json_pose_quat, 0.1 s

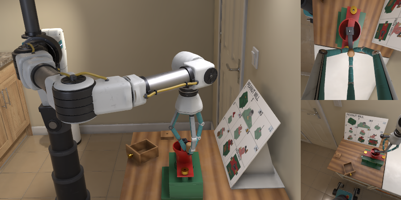R 526 -301 196, 1 5 -100, 93 -36 -1, 16, tips 0 -15 198, 13 7 200, -12 7 199. Camera 430 -1231 779, -2 92 -40, 100 0 -6
{"arm": {"position": [0.526, -0.301, 0.196], "rotation": [0.017, -0.826, -0.563, -0.017], "gripper": 0.016, "thumb": [0.000, -0.015, 0.198], "index": [0.013, 0.007, 0.200], "middle": [-0.012, 0.007, 0.199]}}

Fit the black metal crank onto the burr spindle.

{"arm": {"position": [0.525, -0.301, 0.189], "rotation": [0.017, -0.827, -0.561, -0.017], "gripper": 0.021, "thumb": [0.001, 0.007, 0.190], "index": [-0.020, -0.012, 0.183], "middle": [0.018, -0.010, 0.184]}}
